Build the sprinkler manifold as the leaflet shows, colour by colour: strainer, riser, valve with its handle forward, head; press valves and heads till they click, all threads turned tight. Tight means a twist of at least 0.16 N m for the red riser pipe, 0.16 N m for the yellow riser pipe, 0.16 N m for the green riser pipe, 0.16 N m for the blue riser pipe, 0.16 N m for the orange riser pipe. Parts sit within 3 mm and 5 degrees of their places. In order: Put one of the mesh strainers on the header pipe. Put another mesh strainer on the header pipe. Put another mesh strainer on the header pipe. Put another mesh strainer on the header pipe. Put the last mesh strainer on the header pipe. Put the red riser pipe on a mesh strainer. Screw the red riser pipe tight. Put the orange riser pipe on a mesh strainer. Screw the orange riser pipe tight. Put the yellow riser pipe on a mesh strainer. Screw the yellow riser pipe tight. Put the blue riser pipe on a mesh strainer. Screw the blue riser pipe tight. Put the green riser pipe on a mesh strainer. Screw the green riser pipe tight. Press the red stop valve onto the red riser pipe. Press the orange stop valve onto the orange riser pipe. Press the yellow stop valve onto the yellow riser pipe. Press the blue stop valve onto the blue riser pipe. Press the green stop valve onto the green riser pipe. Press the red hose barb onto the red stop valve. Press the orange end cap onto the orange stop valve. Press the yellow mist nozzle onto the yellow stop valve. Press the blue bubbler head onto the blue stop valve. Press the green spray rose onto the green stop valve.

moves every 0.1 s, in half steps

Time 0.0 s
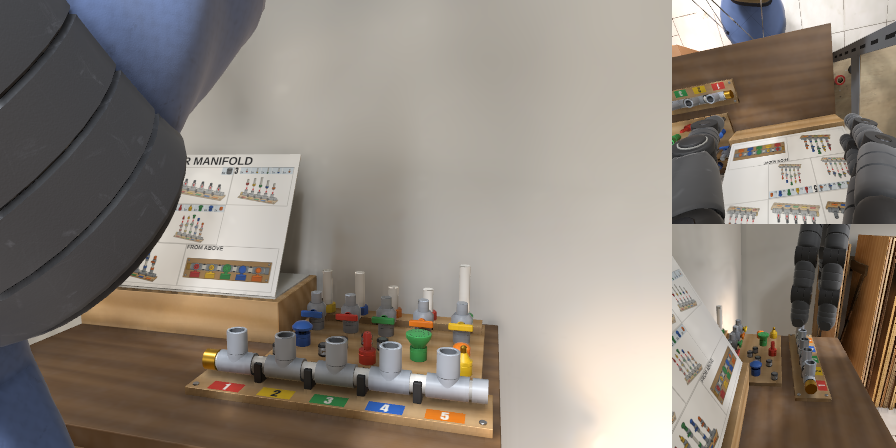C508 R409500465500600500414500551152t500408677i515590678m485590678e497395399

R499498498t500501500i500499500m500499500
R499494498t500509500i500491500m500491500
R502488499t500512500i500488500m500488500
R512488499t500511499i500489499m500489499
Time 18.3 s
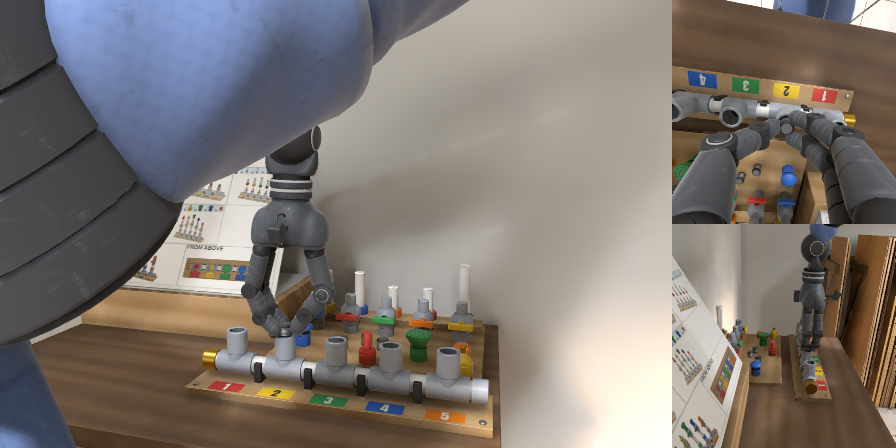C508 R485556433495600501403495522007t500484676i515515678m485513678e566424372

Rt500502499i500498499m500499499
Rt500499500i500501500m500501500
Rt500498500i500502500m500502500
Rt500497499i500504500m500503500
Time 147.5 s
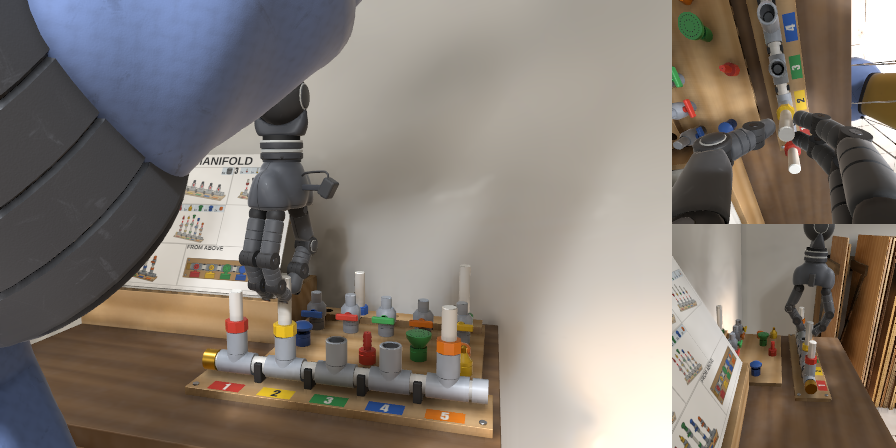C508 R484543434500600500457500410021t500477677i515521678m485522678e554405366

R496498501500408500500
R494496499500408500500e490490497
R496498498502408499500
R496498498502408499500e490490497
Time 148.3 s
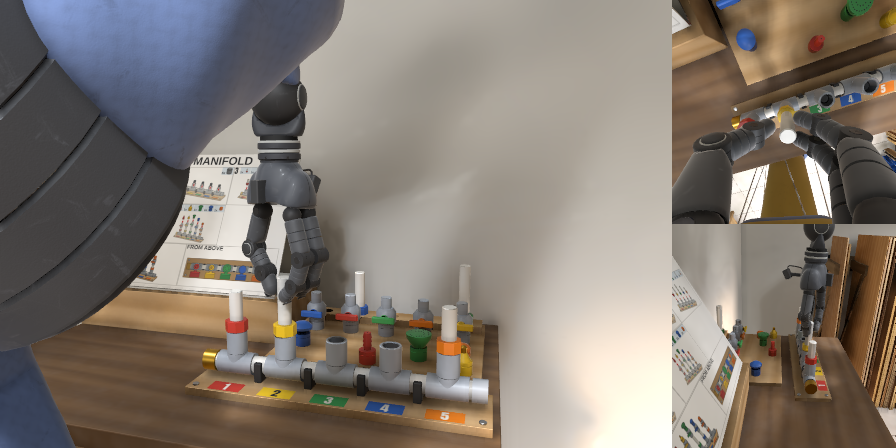C508 R483543434500600500583500444021t500477677i515521678m485522678e548399365

R496498495500408500500
R496498495500408500500e490488497
R498498497500408500500
R498498497500408500500e489488496
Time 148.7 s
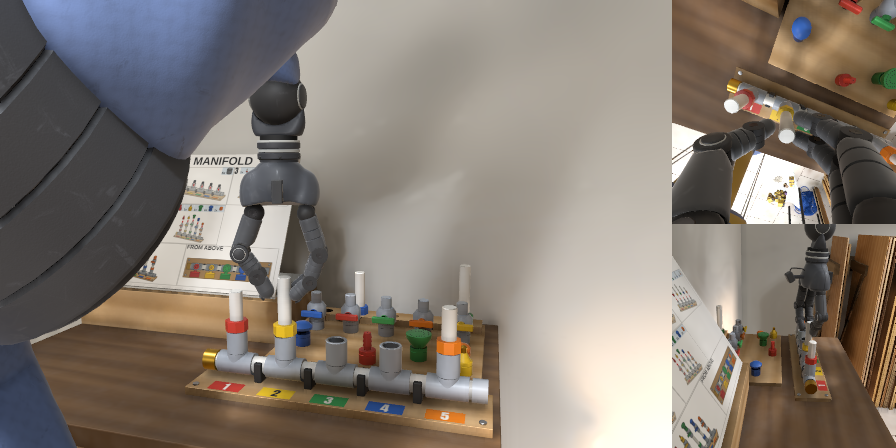C508 R483543433500600500599500512021t500477677i515521678m485522678e545395365

R498498497500408500500
R499496498500408500500
R499498498499418498500e488490497
R499498498500452500500
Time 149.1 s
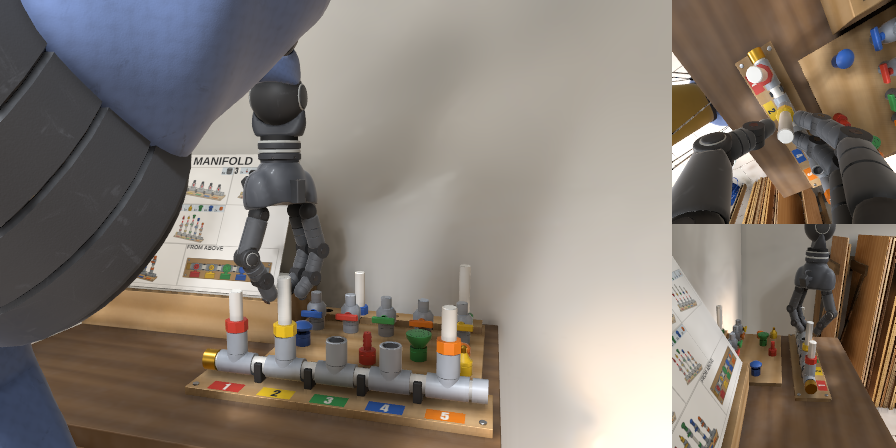C508 R483543433500600500573500569021t500477677i515521678m485522678e542393364

R496498498500484500500
hold
hold
R497498500500502500500t500505500i500496501m500494500
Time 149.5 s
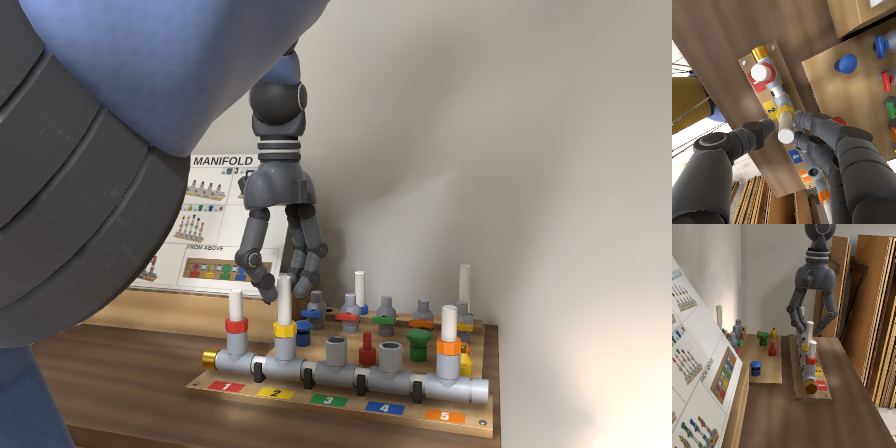C508 R483543433500600500571500571021t500477677i515521678m485521678e542392364

hold
R497498500500504500500t500505500i500496500m500494500
Rt500505500i500494500m500494500
R497498500500502500500t500501500i500494500m500499500
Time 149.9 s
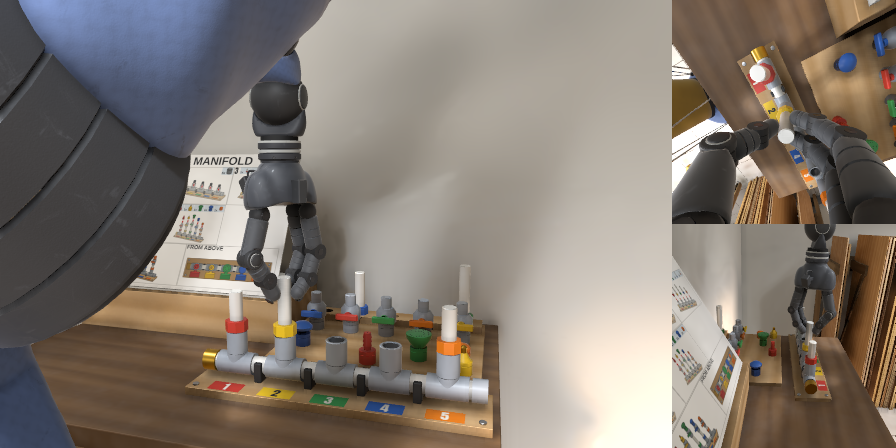C508 R483543433500600499572501569010t500483677i515515678m485516679e542393364

R497496500502502499500i500495500
R497498500502504499500t500502499i500499499m500497499
R496498498500510500500t500518492i500489494m500485494
R496498501500540500500t500530485i500479490m500476489e538536511
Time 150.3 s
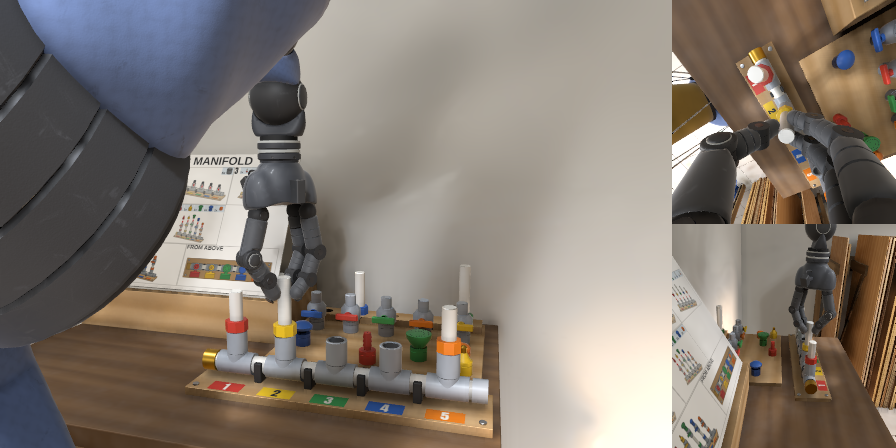C508 R483543433500600500578500563006t500484676i515512677m485514678e542393363

R497498502500576500500t500531483i500477489m500474488
R497496502500592500500t500532481i500476488m500472486
R497496502500594500500t500536478i500475487m500470485
R497496502500594500500t500540474i500471484m500467482e517516502
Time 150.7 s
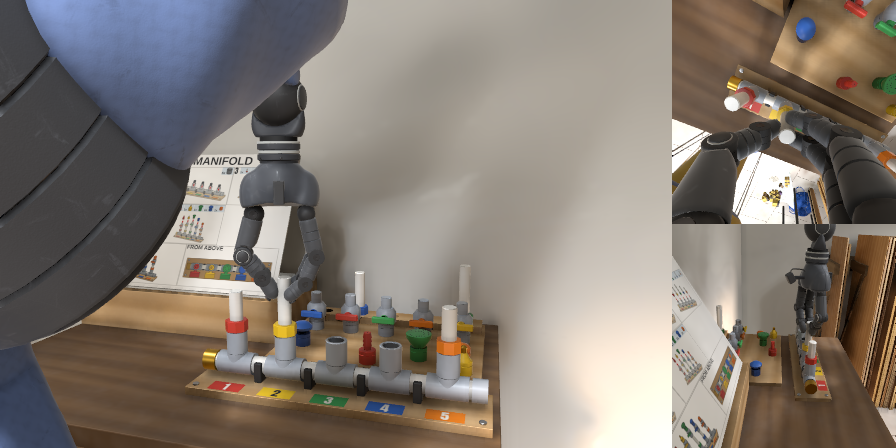C508 R483543433500600500600500499004t500486676i515511677m485513678e550400366

R498496501500592500500
R498496501500592500500
R498496501500594500500i500470484e516516501
R498496501500594500500
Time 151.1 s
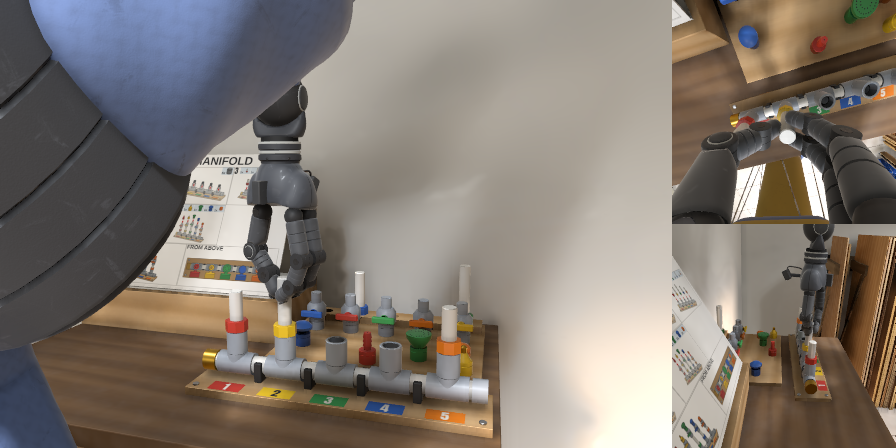C508 R483543434500600500575500433003t500486676i515510677m485513678e552403367

R498496501500594500500e516514501
R500496500503594500500
R499496498502592499500
R499496498500592500500e514514502
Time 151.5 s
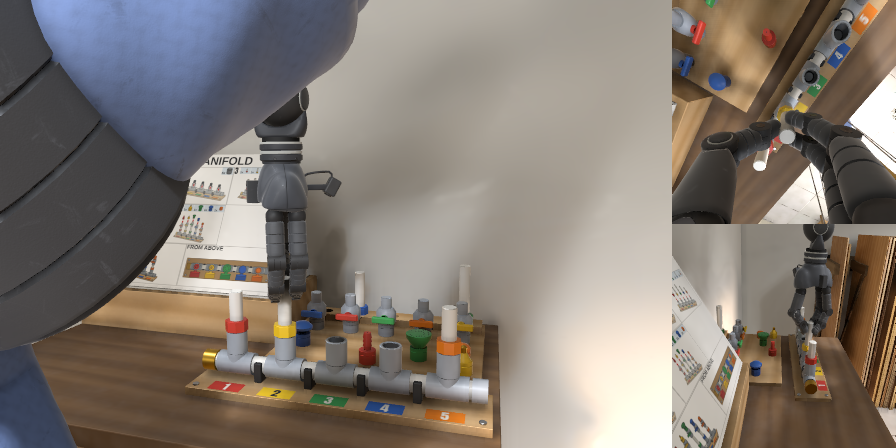C508 R484543434500600500512500401003t500486676i515510677m485513678e555406367

R497496500500594500500
R497496500500594500500e514514499
R496496498503594500500
R496496498502594499500e516516501
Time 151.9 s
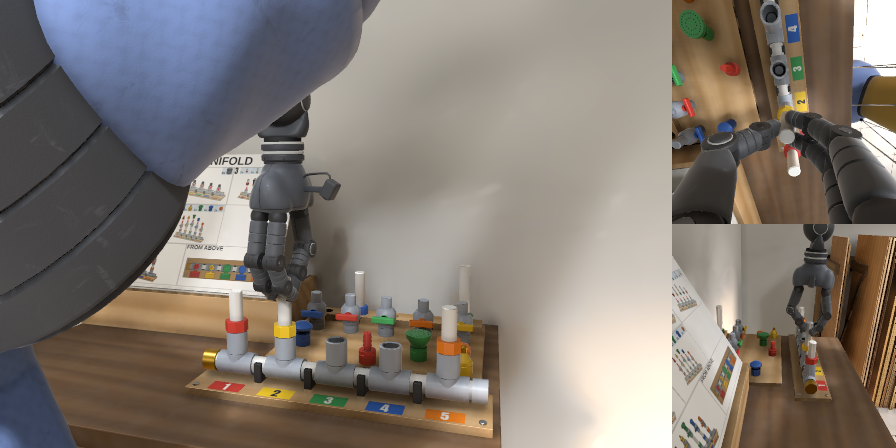C508 R484543434500600501443501418003t500486676i515510677m485513678e557409367

R496496498500592500500
R496496498500592500500e513514500
R496496498502594499500
R494496499502594499500e511512502
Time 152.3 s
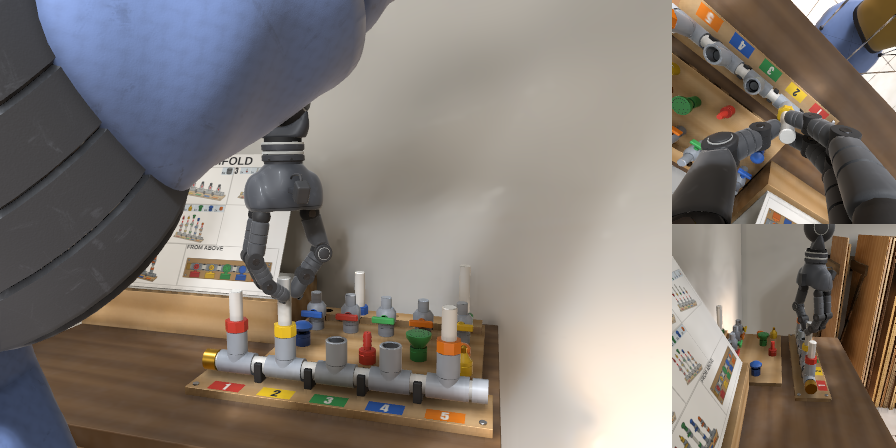C508 R484543433501600500403501475003t500486676i515509676m485513678e559412368

R494494499500594500500
R494494499500594500500e511514502
R493494500502594499500i500474485
R494494502502594499500e510512503
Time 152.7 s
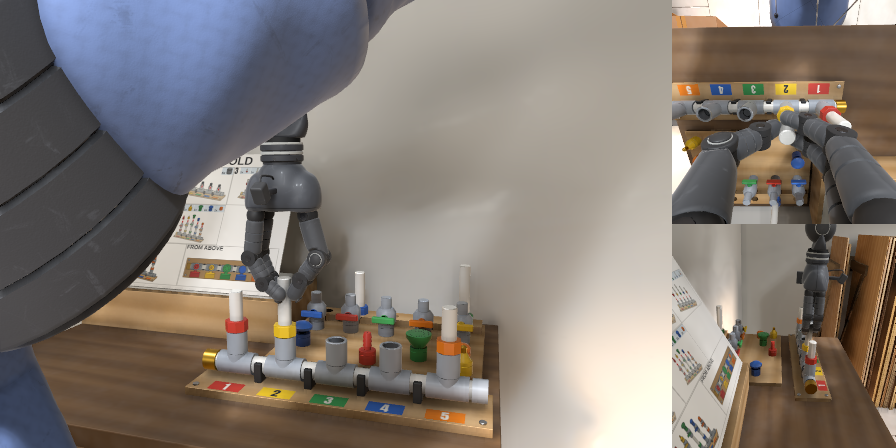C508 R484543432501600500410501544000t500486675i515504675m485514678e561415369

R494494502501580502500
R495494504501560502500t500538475i500480487m500465481e507508500
R495492504500536500500i500482488m500464480
R495492506
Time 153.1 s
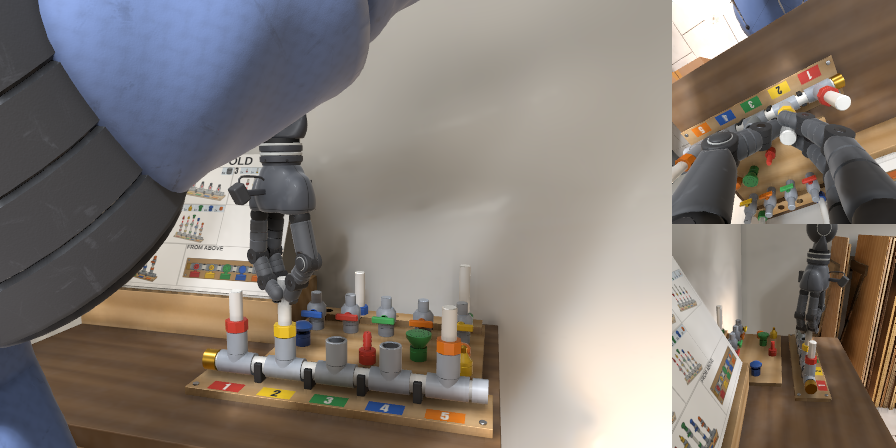C508 R484544432501600500432500573000t500487675i515501674m485515678e562416369

R495492506498504501500i500484489
hold
R495492506500504500500
R495492506500522500500
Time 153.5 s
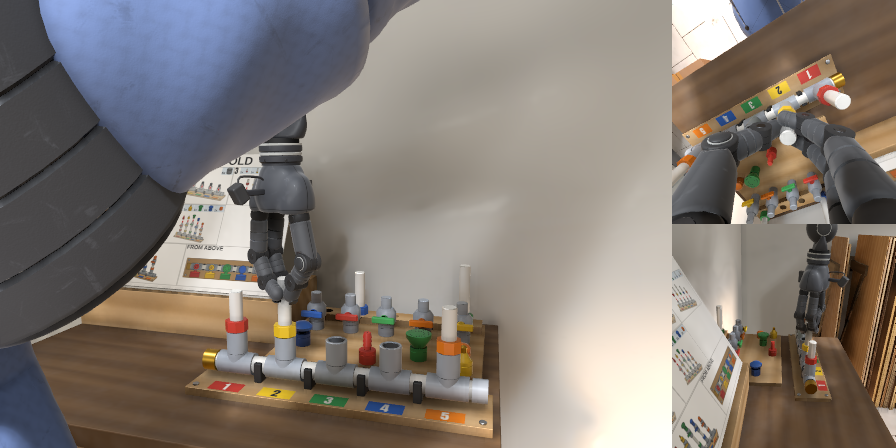C508 R484544432501600500435501576000t500487675i515501674m485515678e562416370

R494492505498546501500
R494492505500552503500i500485491m500463480e508510497
R495492506501546502500e506506495
R495490506500532500500i500488492m500462479
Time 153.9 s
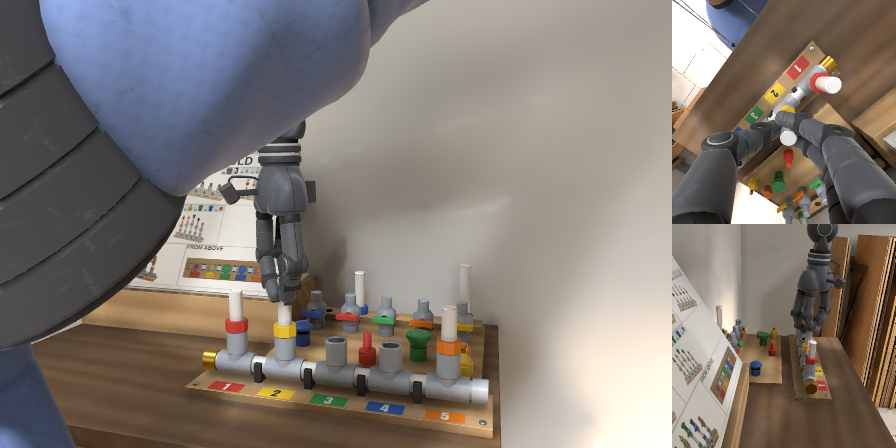C508 R484544432501600500463500593000t500488674i515498673m485515678e562417370

hold
Ri500490493
R498490507500502503500
Rt500534479i500491494m500465481
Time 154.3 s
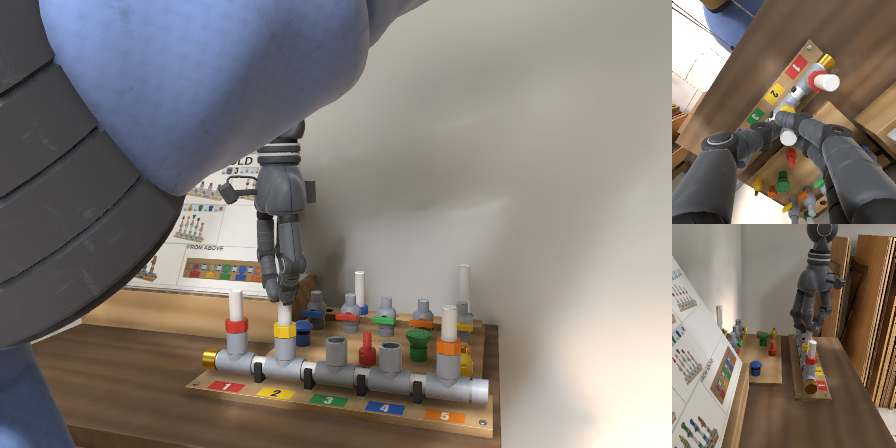C508 R484544432501600500465501594000t500488674i515498673m485516678e562417370

Rt500516492i500496497m500483493
Rt500499500i500501500m500500501
Rt500498500i500502500m500501500
Rt500498500i500504500m500502500
Rt500498499i500506500m500504499
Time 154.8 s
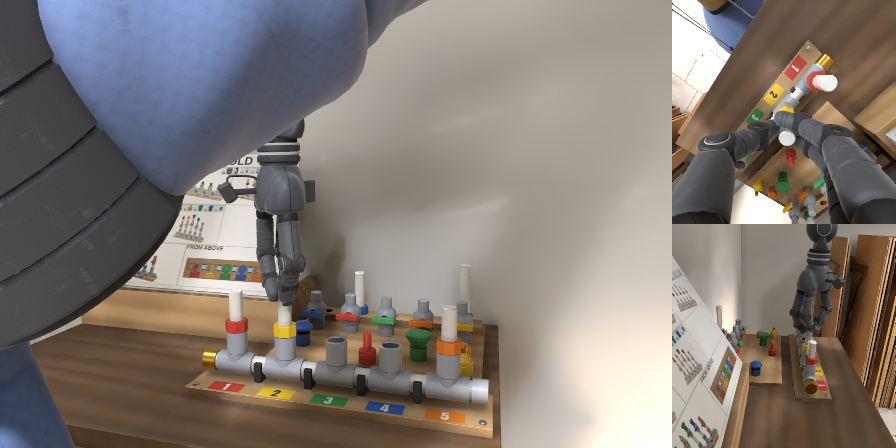C508 R483543432501600500466501594001t500483675i515497672m485518679e562417370

Rt500491500i500522503m500509499
Rt500482501i500535505m500515499
Rt500485501i500540505m500510500
Rt500494501i500532503m500505500
